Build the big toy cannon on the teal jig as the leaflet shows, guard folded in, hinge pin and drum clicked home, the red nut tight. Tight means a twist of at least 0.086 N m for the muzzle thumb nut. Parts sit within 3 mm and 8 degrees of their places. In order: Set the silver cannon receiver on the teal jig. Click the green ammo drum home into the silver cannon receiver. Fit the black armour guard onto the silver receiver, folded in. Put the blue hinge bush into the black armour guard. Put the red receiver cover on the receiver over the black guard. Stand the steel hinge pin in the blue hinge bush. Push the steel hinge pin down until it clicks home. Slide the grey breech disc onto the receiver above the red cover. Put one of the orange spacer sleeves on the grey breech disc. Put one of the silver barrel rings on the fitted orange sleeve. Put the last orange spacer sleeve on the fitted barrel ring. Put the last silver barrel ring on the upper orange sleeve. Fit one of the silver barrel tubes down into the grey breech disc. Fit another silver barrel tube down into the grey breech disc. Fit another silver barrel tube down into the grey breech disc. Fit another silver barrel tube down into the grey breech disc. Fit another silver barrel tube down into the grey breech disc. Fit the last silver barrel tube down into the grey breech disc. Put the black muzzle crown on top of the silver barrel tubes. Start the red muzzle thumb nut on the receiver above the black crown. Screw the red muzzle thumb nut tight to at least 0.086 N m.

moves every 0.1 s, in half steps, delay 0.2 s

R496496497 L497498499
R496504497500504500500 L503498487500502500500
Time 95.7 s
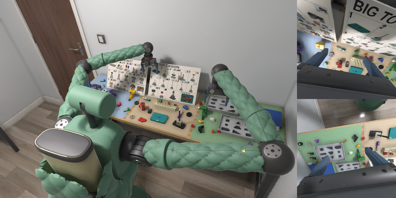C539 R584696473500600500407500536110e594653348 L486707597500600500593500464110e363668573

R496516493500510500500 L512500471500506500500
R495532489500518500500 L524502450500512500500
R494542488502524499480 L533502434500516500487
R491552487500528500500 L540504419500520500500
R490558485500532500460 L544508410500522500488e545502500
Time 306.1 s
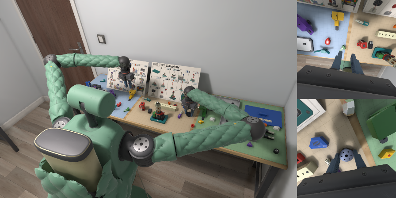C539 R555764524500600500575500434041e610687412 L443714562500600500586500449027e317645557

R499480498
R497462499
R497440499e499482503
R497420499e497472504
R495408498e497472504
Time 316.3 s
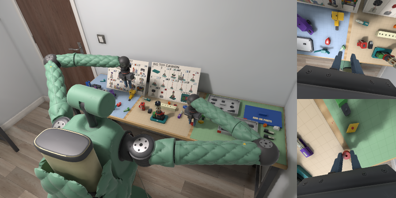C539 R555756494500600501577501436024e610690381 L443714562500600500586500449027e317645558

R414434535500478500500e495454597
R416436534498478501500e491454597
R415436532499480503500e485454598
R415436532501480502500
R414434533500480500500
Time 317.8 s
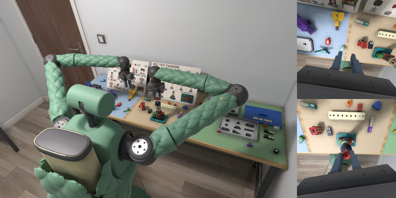C539 R497717520500600500598500480024e598660444 L443714562500600500586500449027e318645557

hold
hold
R499500498
R500504500501498497500
hold
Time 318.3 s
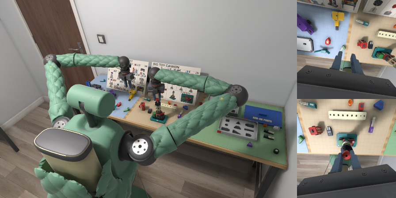C539 R497718520500600500598500481024e598661444 L443714562500600500586500449027e317645557

R499500498501500497500
R498502496
R499506498
R499510498
R499510498
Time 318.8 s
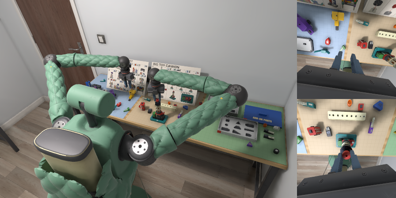C539 R498720520502600500598498481024e597661445 L443714562500600500586500449027e317645557

hold
R499498498
hold
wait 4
R499498498502544499500
R499498498503588501500e495490503
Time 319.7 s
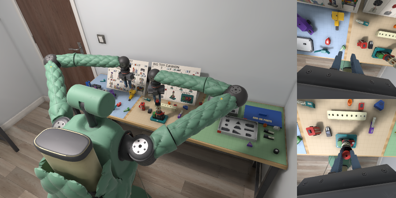C539 R498721520502600500598499481023e598662445 L443714562500600500586500449027e317645557

R499498498503608501500
R499498498502606499500e493482504
R497498499503606501500
R497498499503606501500e494480501
R499498498503604501500
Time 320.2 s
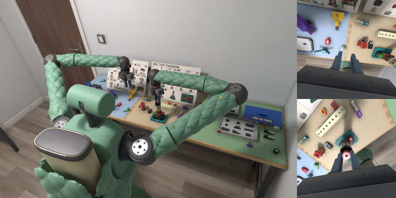C539 R498721520502600500552499415023e597659444 L443714562500600500586500449027e317645557

R499498498503608501500e493480499
R499498498503608501500
R500498500503606501500e493482499
R500498500503606501500
R499498498504606500500e491480500
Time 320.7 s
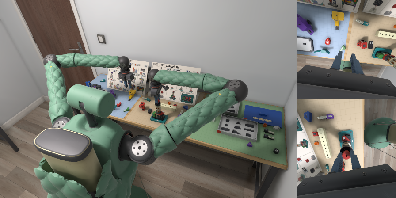C539 R498721520502600500456501410023e595652443 L443714562500600500586500449027e317645557

R499498498504608500500
R500498500504606500500e491478500
R500498500504608500500
R499498498504608498500e487472502
R499498498502606499500
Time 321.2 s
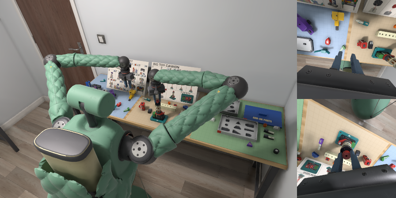C539 R498722520501600500401501489023e593646442 L443714562500600500586500449027e317645557

R499498498502606499500e486474503
R499498498502606499500
R499498498504604498500e484472504
R500500500504604500500e483468502
R499500498503606501500
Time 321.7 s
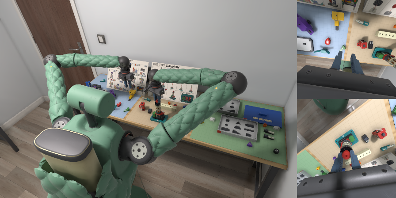C539 R498722520501600500438501578023e590638440 L443714562500600500586500449027e318645557

R499498498503606501500e481470503
R499500498503600501500
R499498498503560501500
R499498498502524499500
R500498500502504499500
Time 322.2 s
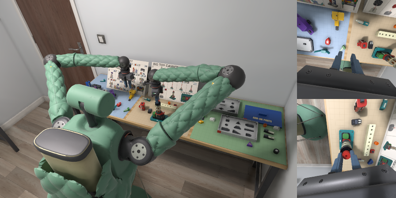C539 R498722520502600500526499597023e586629439 L443714562500600500586500449027e318645558

hold
R499498498502500499511
hold
hold
hold
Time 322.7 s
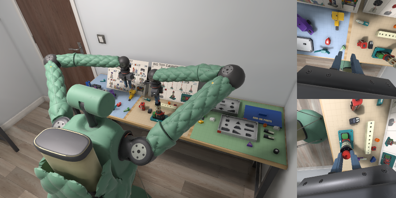C539 R498722520502600500530499595025e585628439 L443714562500600500586500449027e318645557

R499498498501492502500
R499498498500454500500e507520510
R500498500499412498500
R500498500497394499500e515538517
R499498498497390499500
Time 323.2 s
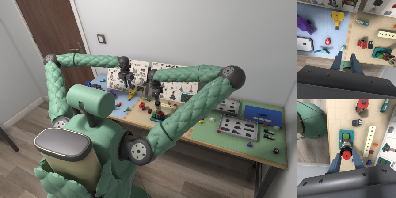C539 R498722520502600501507499600034e586629439 L443714562500600500586500449027e317645557

R498498496500392500500e513540516
R499498498498390501500
R499498498497390499500e512532514
R499498498499388498500
R499498498499392498500e509532513
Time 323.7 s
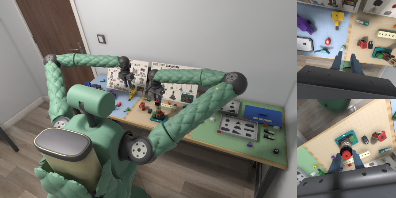C539 R498722520501600501418501557034e591639440 L443714562500600500586500449027e317645557

R499498498497390499500
R499498498497390499500e508534516
R499498498499390498500
R499498498499392498500e506528512
R497498499498390501500
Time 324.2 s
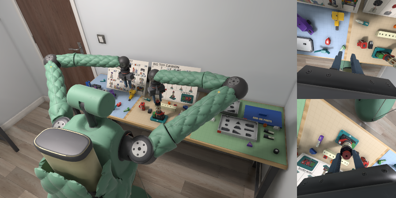C539 R498722520502600500409502458034e594647442 L443714562500600500586500449027e317645557

R499498498497390499500e506528512
R499498498499388498500
R497498499499388498500e505522511
R499498498497390499500
R499496498497390499500e505526511
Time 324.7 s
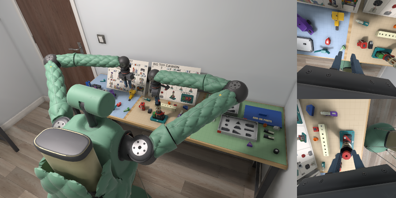C539 R498722520502600501489501401034e596654443 L443714562500600500586500449027e317645557

R499498498500390500500
R498498496500390500500e505528509
R499498498499390498500
R497498499499392498500e500524513
R499498498497392499500
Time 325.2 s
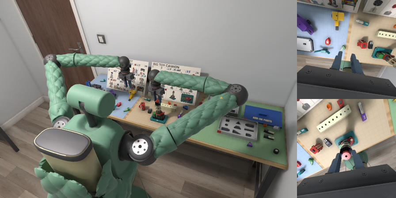C539 R498722520502600501581499441034e597660444 L443714562500600500586500449027e317645557

R499498498497392499500e503522510
R499498498497390499500
R499496498500390500500e500524509
R499498498500396500500
R499498498500436500500
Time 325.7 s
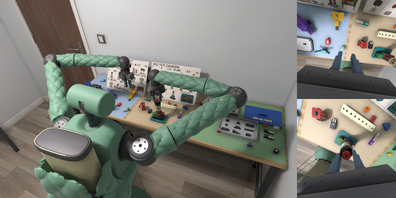C539 R498722520502600500592498538034e598665446 L443714562500600500586500449027e317644557

hold
R499498498500496500500
R497496499500500500485
Re496496506
hold
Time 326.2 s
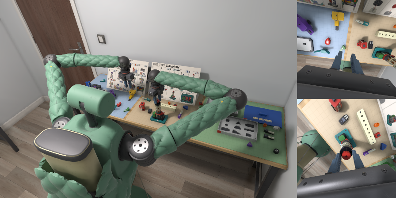C539 R498722520501600501570498571034e599669446 L443714562500600500586500449027e317645557

hold
R499498498500508500500
R499498498500546500500
R499498498500586500500e496488502
R499498498503606501500
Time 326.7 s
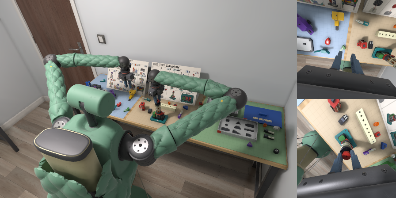C539 R498722520501600501575498566025e599668446 L443714562500600500586500449027e317644557

R499498498503612501500e496486500
R499498498503610501500
R499498498503610501500e494482501
R499498498503612501500
R499498498503612501500e496484500
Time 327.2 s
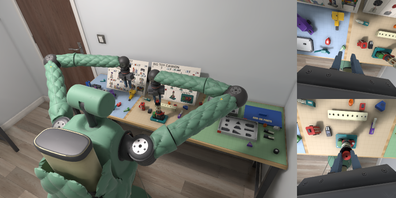C539 R498722520501600501596499474025e598663445 L443714562500600500586500449027e317645557

R499498498503608501500
R499498498503612501500e494482501
R499498498501612502500
R497498499503610501500e494480501
R497498499503612501500
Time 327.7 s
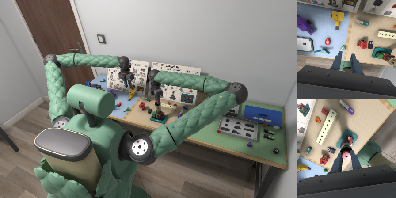C539 R498722520502600501526500403025e597657444 L443714562500600500586500449027e317645557

R499498498503610501500e492482502
R499498498503610501500
R499498498503610501500e491478500
R500498500503608501500
R500498500504610500500e489478501
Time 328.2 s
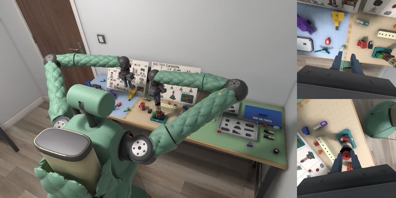C539 R498723520501600500430501429025e595651443 L443714562500600500586500449027e318645557

R499498498504610498500
R499498498502610499500e488476504
R499498498502610499500
R499498498502610499500e486474503
R499498498503610501500
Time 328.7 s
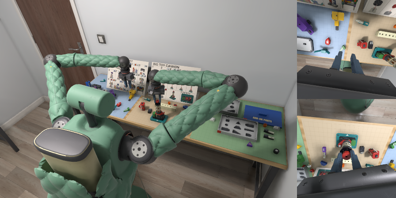C539 R498723520501600500403501524025e593644441 L443714562500600500586500449027e318645557

R499498498503608501500e485472501
R499500498503610501500
R499500498503608501500e481470503
R499500498502608499500
R499500498502602499500
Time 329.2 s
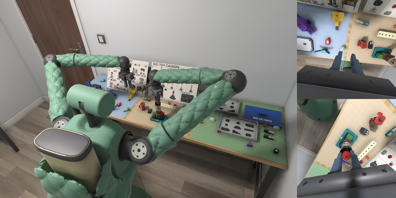C539 R498723520501600500472500596025e589636440 L443714562500600500586500449027e318645557

R499498498503564501500
R499498498502522499500
Re496498509
hold
hold
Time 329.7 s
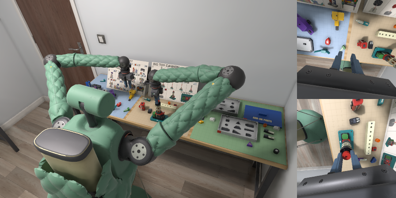C539 R498723520502600500530499595025e586630439 L443714562500600500586500449027e318645557

R500498500502500499510
R500498500502500499509
hold
hold
R499498498500492500500
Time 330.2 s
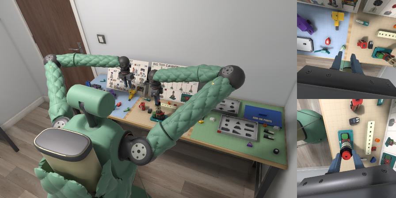C539 R498723520502600500530499595034e586629439 L443714562500600500586500449027e318645557

R498498496500454500500
R499498498500414500500e514534513
R499498498498394501500
R501498497497390499500e514538515
R499498498499390498500
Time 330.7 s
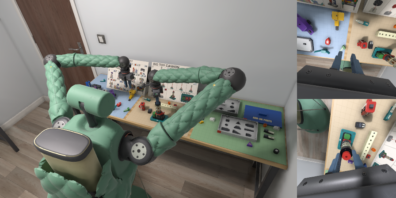C539 R497723520502600501487499599034e587633440 L443714562500600500586500449027e317645557

R497496499499390498500e512534514
R499498498497392499500
R499496498497392499500e511532512
R499498498497390499500
R499498498499388498500e509530513
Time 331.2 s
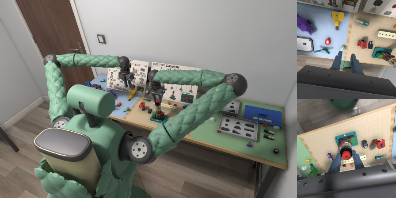C539 R498723520502600500408501540034e592642441 L443714562500600500586500449027e317645557

R499498498500388500500
R499496498498390501500e507528510
R499498498497392499500
R499496498499392498500e505526513
R499498498499390498500
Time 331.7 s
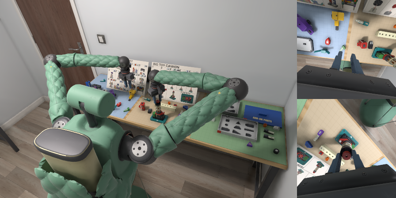C539 R498723520501600501420501441034e594649442 L443714562500600500586500449027e317645557

R499498498499392498500e503528514
R499498498497390499500
R499496498497392499500e504526512
R499498498500390500500
R496498497500388500500e503524510
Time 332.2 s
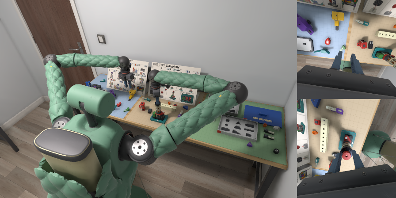C539 R498723520502600500510500400034e596656444 L443714562500600500586500449027e317645557

R498498496499392498500
R499496498499390498500e501520511
R499498498497388499500
R499496498497390499500e502526513
R499498498499390498500e503524510
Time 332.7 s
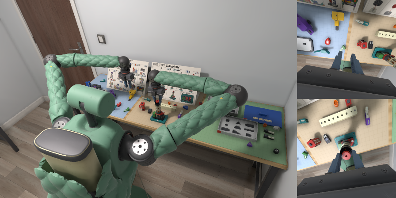C539 R498723520502600501591499458034e598661445 L443714562500600500586500449027e317645557

R497498499500392500500
R497498499498392501500e501526511
R499498498497396499500
R499496498499436498500
R499498498500478500500
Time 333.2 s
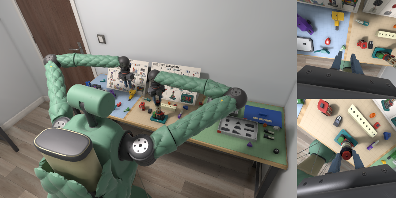C539 R498723520501600500583499556034e599667446 L443714562500600500586500449027e317645557

hold
R499496498500500500485
hold
hold
hold
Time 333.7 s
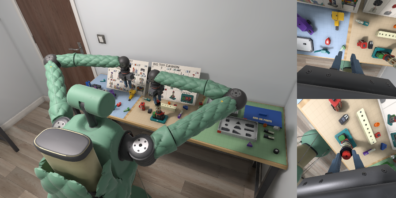C539 R498723520502600500571499571034e599669447 L443714562500600500586500449027e317645557

R499498498500508500500e499498503
R499498498502546499500e496488502
R499498498503588501500
R499498498503606501500e496490502
R499498498503608501500
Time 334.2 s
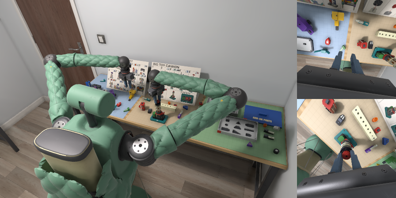C539 R498723520502600500586498552024e598667446 L443714562500600500586500449027e317645557

R499498498503608501500e494484501
R499498498503608501500
R499498498500612500500e495482503
R499498498501608502500
R497498499503608501500e496482500
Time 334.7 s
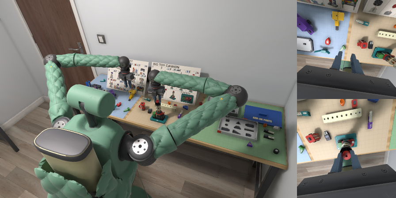C539 R498723520502600501588499453024e598662445 L443714562500600500586500449027e317645557

R497498499503610501500
R499498498502612499500e491482505
R499498498503610501500
R499498498503612501500e493478499
R499498498503610501500
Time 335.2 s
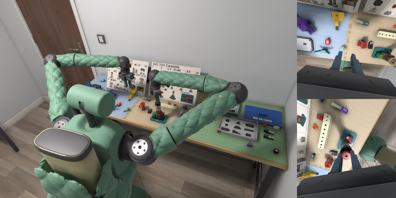C539 R498723520502600500506500400024e596657444 L443714562500600500586500449027e317645557

R499498498502608499500e492478502
R500498500502610499500
R500500500503610501500e492482502
R499498498503608501500
R499498498502608499500e488478504
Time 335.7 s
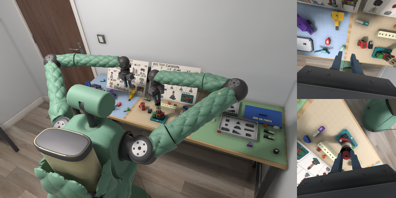C539 R498723520501600500416501445024e595650443 L443714562500600500586500449027e317645557

R499498498502610499500
R499498498502610499500e488476504
R499498498503612501500e486472503
R499500498503610501500
R499498498503608501500e486476503
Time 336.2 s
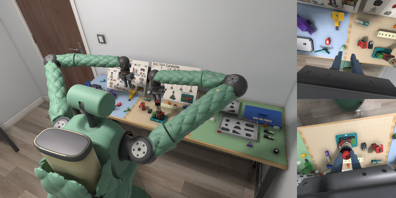C539 R498723520502600500410501544024e592643441 L443714562500600500586500449027e318645557

R499500498503610501500
R497500499503610501500e483470502
R499498498503608501500
R499500498503604501500e481472503
R499498498502566499500
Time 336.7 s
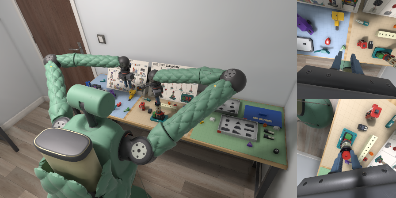C539 R498723520501600500491500600024e588635440 L443714562500600500586500449027e318645557

hold
hold
hold
R499498498500500500510
hold
hold
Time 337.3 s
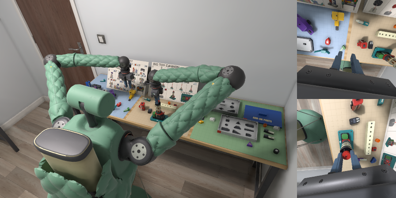C539 R498723520502600500530499595024e586630439 L443714562500600500586500449027e318645557

hold
R499498498500478500500
R499498498500438500500
R499498498500408500500e514534513
R499498498499400498500
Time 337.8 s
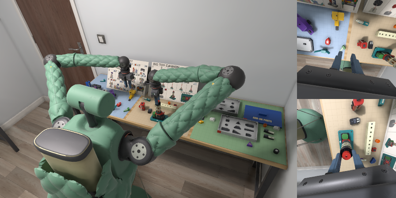C539 R498723520502600500524499597034e586631439 L443714562500600500586500449027e317645557

R499496498499400498500e512534514
R499498498497400499500
R499498498497400499500e512532514
R499498498498400501500
R499496498500398500500e510530511
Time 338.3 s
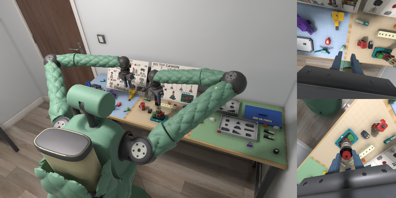C539 R498723520502600501438501579034e590639441 L443714562500600500586500449027e317645557

R499498498499400498500
R499498498499398498500e508528512
R499498498497400499500
R499496498497398499500e506528512
R499498498497398499500
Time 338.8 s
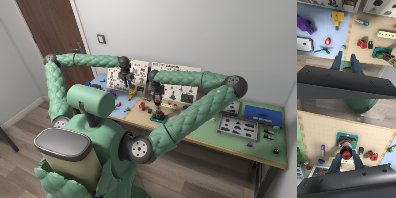C539 R498723520502600501400502496034e593646442 L443714562500600500586500449027e317645557

R499498498500400500500e505526511
R499498498500398500500
R499496498499400498500e504524512
R499498498499400498500
R497496499499398498500e504524512
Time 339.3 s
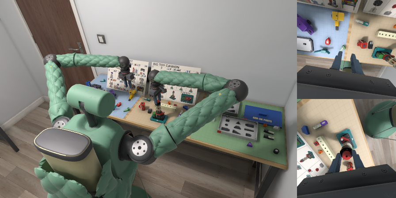C539 R498723520501600501446502416034e596653443 L443714562500600500586500449027e318644557

R499498498497400499500
R499496498497400499500e504524512
R499498498499400498500
R499498498500420500500e502518508
R499498498500462500500
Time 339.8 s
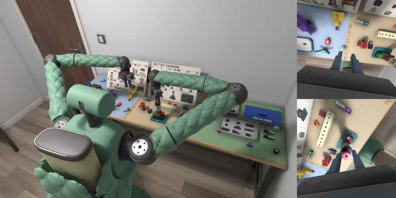C539 R498723520502600500536500407034e597658444 L443714562500600500586500449027e317645557

hold
hold
R497498499500500500466
hold
R499498498
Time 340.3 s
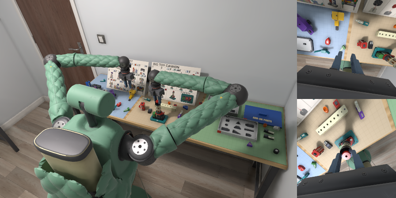C539 R498723520502600501566499425034e597660445 L443714562500600500586500449027e317644557

hold
R499498498500522500500
R499498498500562500500
R499498498500590500500e495486503
R499498498503598501500
